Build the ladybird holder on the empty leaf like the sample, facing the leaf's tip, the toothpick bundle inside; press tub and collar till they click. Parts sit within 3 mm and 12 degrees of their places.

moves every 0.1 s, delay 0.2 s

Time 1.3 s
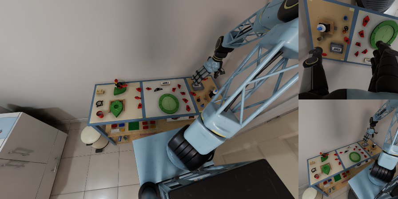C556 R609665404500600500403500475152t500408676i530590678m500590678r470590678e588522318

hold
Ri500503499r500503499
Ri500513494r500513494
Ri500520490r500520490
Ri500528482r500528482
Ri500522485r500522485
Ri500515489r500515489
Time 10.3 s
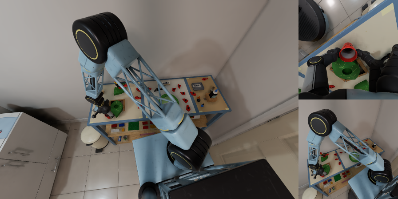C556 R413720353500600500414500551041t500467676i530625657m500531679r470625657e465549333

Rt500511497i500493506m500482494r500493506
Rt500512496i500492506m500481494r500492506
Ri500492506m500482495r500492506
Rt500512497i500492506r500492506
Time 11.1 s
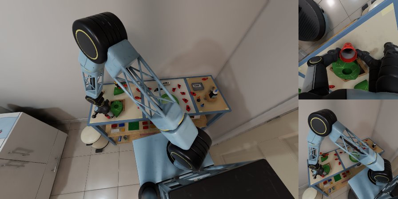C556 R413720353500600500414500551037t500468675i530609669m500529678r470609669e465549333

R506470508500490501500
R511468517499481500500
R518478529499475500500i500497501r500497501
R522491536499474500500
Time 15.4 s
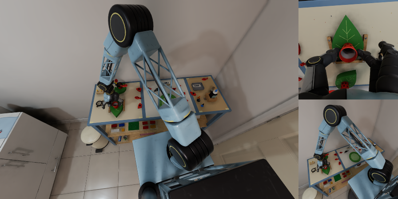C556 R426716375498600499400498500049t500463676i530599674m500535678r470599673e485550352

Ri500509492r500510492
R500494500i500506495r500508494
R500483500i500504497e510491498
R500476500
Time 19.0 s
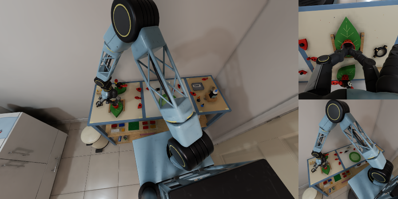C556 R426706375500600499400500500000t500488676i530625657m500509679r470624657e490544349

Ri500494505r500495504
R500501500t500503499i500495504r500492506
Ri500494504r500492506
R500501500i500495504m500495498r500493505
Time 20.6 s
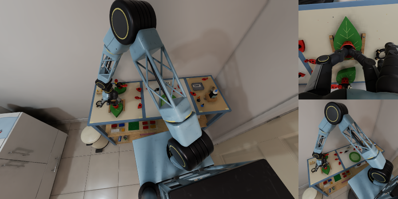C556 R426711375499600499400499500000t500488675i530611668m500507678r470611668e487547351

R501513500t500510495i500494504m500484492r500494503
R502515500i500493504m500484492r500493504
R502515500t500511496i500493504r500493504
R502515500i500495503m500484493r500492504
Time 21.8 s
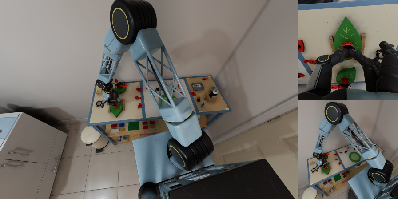C556 R427709375499600499400499500000t500489675i530601673m500507677r470599674e489545350

R561492514i500512491r500512491
R563496514r500507494
R564499513
R564500513i500501499r500501499
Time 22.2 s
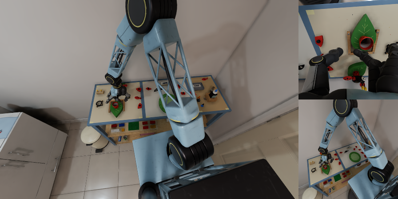C556 R446702379499600500400499500032t500471676i530620660m500527678r470622659e504536348

R563501513
R563500514
R564500513
R563500513
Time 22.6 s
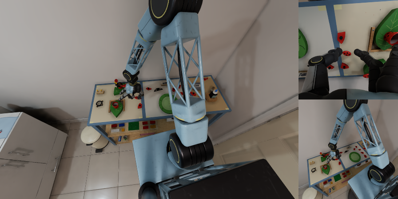C556 R473701385499600500400499500035t500470676i530624657m500528678r470625657e520532350

R563500513500501499500
R563500514
R563500514500500499500
R563500513
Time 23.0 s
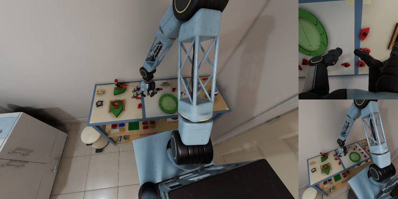C556 R500701391499600500400499500035t500470676i530624657m500528678r470625657e537530350

R563500513
R563501513
R563501513
R563500514
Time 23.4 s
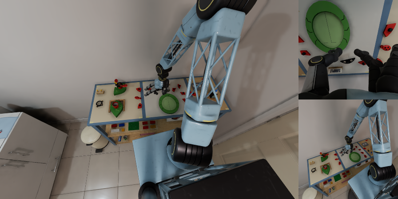C556 R527701397499600500400499500035t500470676i530624657m500528678r470625657e554530349

R563499514
R563500513
R563501513500501498500
R563500514
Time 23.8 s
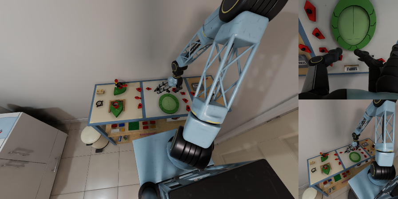C556 R554701402499600499400499500035t500470676i530624657m500528678r470625657e572532347

R562500514
R563500513e538513491
R563500513
R563501513
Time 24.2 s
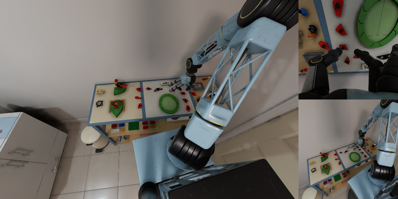C556 R581701408501600499400501501035t500470676i530624657m500528678r470625657e587536344

R563500513
R563501514
R563500514
R563501514501500499500
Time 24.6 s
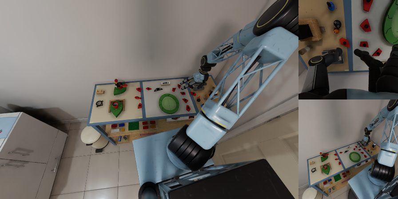C556 R608701414500600499400501501035t500470676i530624657m500528678r470625657e603543341

R563501513
R560502512
R556502512
R545505510
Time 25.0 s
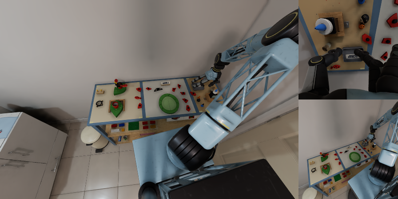C556 R631701419500600499400501501035t500470676i530624657m500528678r470625657e616552339

R530509507
R515509503
hold
R500500500
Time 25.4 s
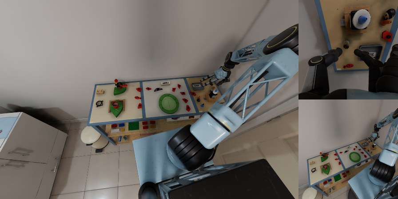C556 R654704424500600500400500501035t500470676i530624657m500528678r470625657e624562339

hold
hold
hold
hold
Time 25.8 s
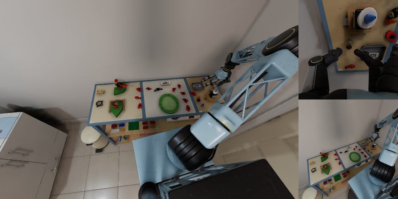C556 R656705424501600500400501501035t500470676i530624657m500528678r470625657e625563339

hold
R498509500
R497517500500500501500
R498520500
R500516499
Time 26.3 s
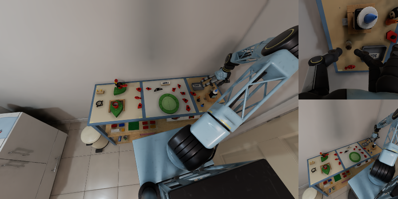C556 R655707424501600500400501501035t500470676i530624657m500528678r470625657e625563340

R500509499
hold
hold
hold
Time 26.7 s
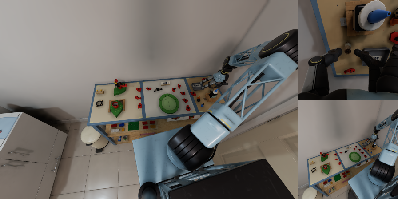C556 R655713424500600500400500501035t500470676i530624657m500528678r470625657e626567342

Rt500504500m500496500
Rt500508500m500492500
Rt500511500m500489500
Rt500503499m500497499
Rt500506498i500496503m500492497r500496504
Rt500507497i500493506m500488495r500493506
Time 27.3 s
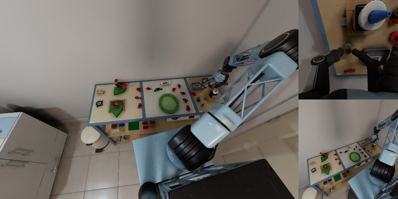C556 R655713424500600500400500501020t500477676i530624657m500521679r470625657e626567342

Rt500508497i500493506r500493506
Ri500492506r500492506
Ri500492506m500490497r500492506
Rt500507498i500492506r500492506
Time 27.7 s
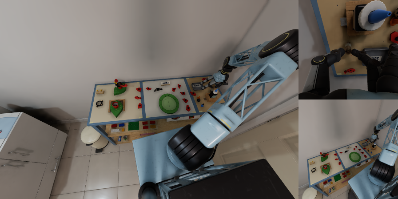C556 R655713424500600500400500501018t500478675i530618663m500519677r470618662e626567342

Ri500492505r500492505
R497494499i500492505r500492505
R492483498i500492505r500492505
R479477496500499500500i500492505r500492505
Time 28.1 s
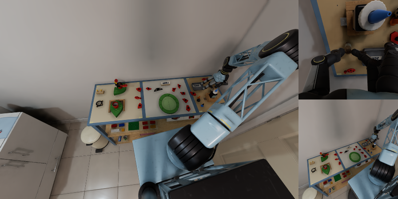C556 R655713424500600500400500501018t500478675i530608670m500519678r470609669e626567342

R460480492
R445487489500498500500e478471496
R438491487
R437493486500498501500
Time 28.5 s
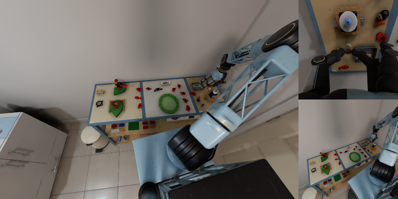C556 R646705422500600500400500500018t500478675i530600674m500519678r470601674e621559340

R437494487499498501500
R437495487499498501500
R437495487499498500500
R438495487500497500500
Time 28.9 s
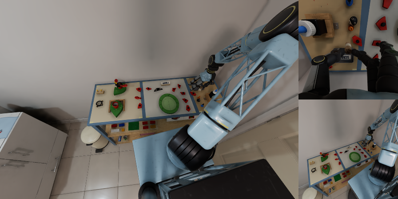C556 R616702416501600500400501497018t500478675i530599675m500519678r470600675e609547340

R438495487500497501500
R438496486
R437496487499498501500
R437495487499497501500
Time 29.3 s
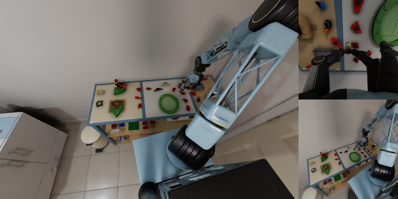C556 R590700410501600501400501493018t500478675i530599675m500519678r470600675e595538341

R437495487
R438496486500498500500
R438496487500497500500
R437495487
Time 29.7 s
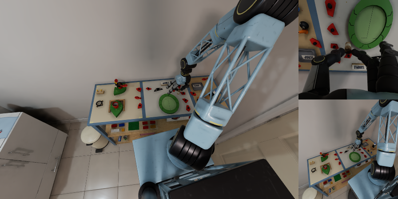C556 R563698404500600500400500491018t500478675i530599675m500519678r470600675e580532344

R438495487499498501500e470494503
R438496487499497501500e470496503
R438496487500497501500e468496503
R437495487500497500500e466496502
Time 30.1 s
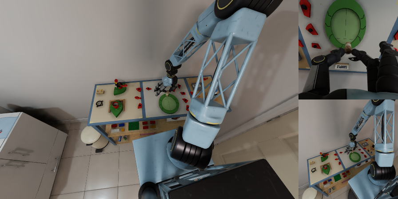C556 R537697399501600500401501487018t500478675i530599675m500519678r470600675e564529345

R437495486e466498502
R437496487499498501500e466500502
R438496487500497501500e467500502
R438496487500497501500e467501502
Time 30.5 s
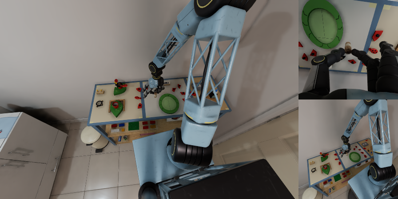C556 R510695393501600500401501484018t500478675i530599675m500519678r470600675e549527346

R438496487e467503502
R437495487500498500500e467504501
R437495487500497500500e467505501
R437495487
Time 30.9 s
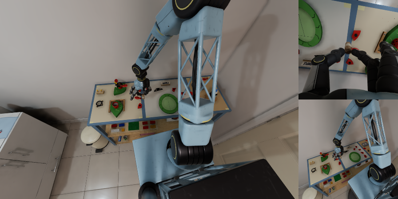C556 R483693387501600500402501481018t500478675i530599675m500519678r470600675e534527346

R438496487500498501500
R438496487500498501500
R438497487500498501500
R440497487500498501500
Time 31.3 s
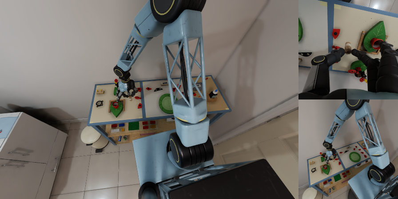C556 R456691382501600500403501477018t500478675i530599675m500519678r470600675e519530347

R444499488
R455502491500499500500
R470507494
R485507497500499501500
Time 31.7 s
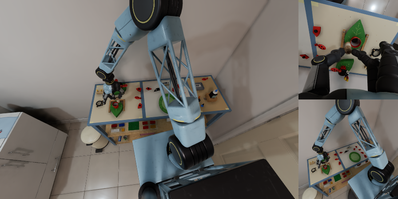C556 R432690377501600500403501475018t500478675i530599675m500519678r470600675e505535347

hold
R500500500
hold
hold
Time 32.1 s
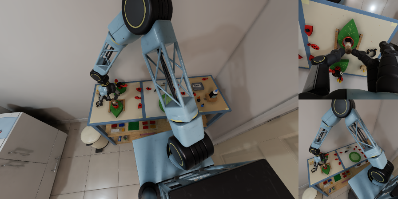C556 R426692375500600500403500474018t500478675i530599675m500519678r470600675e499538348

hold
hold
hold
R501507500
R501514501499500501500
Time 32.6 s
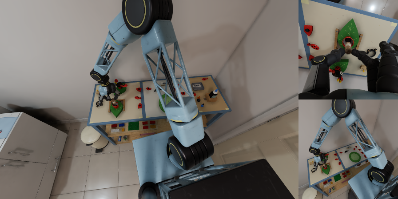C556 R426692375500600500403500474018t500478675i530599675m500519678r470600675e499538348

R501520501
R501522501500500501500
R501522499
R500521499
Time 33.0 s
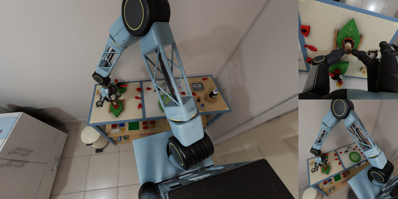C556 R426699376499600499403499474018t500478675i530599675m500519678r470600675e498541351

R500517500
R500511500
R500505500
hold
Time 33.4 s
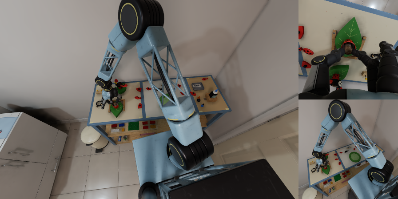C556 R426707375499600499403499474018t500478675i530599675m500519678r470600675e494546353

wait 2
Rt500503499m500494498
Rt500501500m500499500
R500499500t500499500m500501500
hold
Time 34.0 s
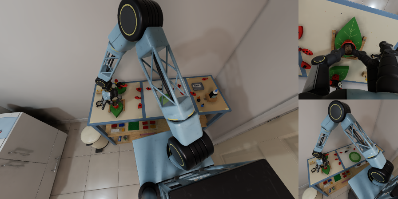C556 R426708376499600499403499474018t500478675i530599675m500520678r470600675e493546354

Rt500498500m500501500
hold
Rt500494500i500502499m500505500r500502499
Ri500513492m500506500r500513492
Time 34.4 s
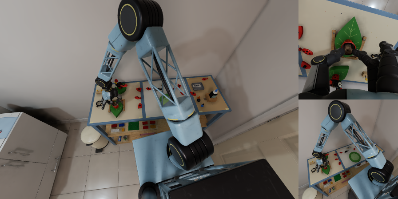C556 R426707376499600499403499474021t500477676i530599675m500521678r470600675e493546354

Ri500515491r500515491
Ri500514491r500514490
R500495500t500498500i500511491m500502500r500511491
R500483500t500495500m500505500r500509492
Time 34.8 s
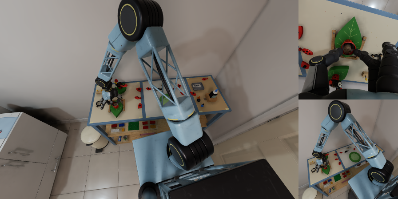C556 R426707376499600499403499474031t500472676i530609670m500526678r470609669e493546354

R491474502500495500500t500491500i500505496m500508500r500509493
R473474506500485500500t500489500m500511500
R456484510500477500500t500488500m500512500
R447498512500472499500t500488500i500505496m500512500
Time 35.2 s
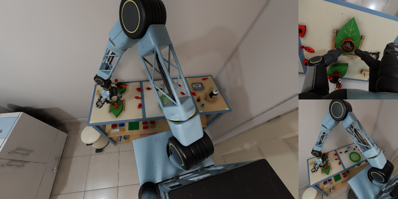C556 R425701376499600499404499471040t500467676i530615665m500531678r470622659e496543352

R447512511501470499500t500487500i500505495m500512500
R449523510501470500500t500488500m500511500
R454529510501472501500i500504496
R459532509501476501500
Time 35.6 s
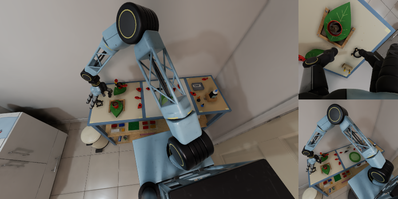C556 R405699380500600499422500437067t500454676i530621660m500545678r470625657e489554358

R468530507501482501500e479541512
R480525503501491501500
R492517502
R498508501
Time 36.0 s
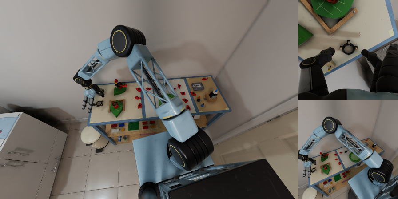C556 R387711384501600499449500414082t500446676i530621661m500552678r470625657e478573365

hold
R500500500500500500500
hold
hold
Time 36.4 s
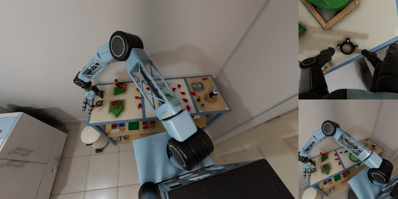C556 R385716385500600500451500413083t500446676i530621660m500552678r470624657e476577366

Ri500505496
R501500500
hold
Ri500501499
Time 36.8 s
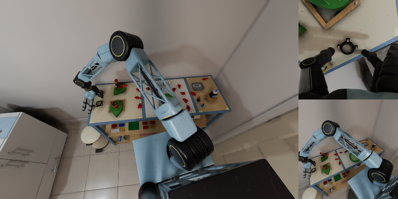C556 R385716385500600500451500413083t500446676i530623659m500552678r470624657e476577366

hold
hold
R500509501
R499517502
R499520501
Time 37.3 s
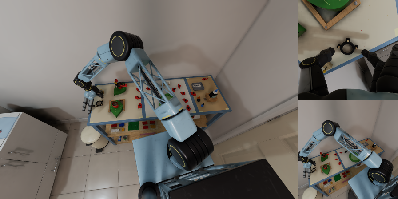C556 R385716385500600500451500413083t500446676i530625657m500552678r470624657e476577366

R500515500
R501508500
hold
hold
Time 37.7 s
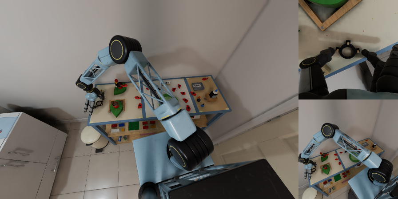C556 R385723385500600500451500413083t500446676i530625657m500552678r470624657e473582367

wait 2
R500500500
Rt500504500m500497500
Rt500507500m500493500
Rt500510500m500490500
Rt500501500m500499500
Rt500504500i500498502m500495500r500499501
